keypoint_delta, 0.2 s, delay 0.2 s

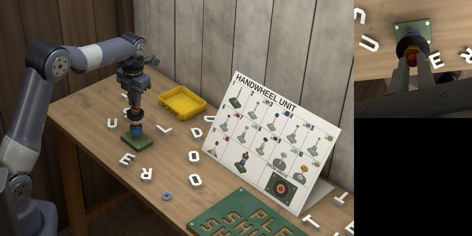R -140 1160 1571, -1 100 0, 78 1 -63, 15. Base. Camera 2153, 0 61 79, 100 0 0

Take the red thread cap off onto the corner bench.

R499473499512500492489500511 B500500500
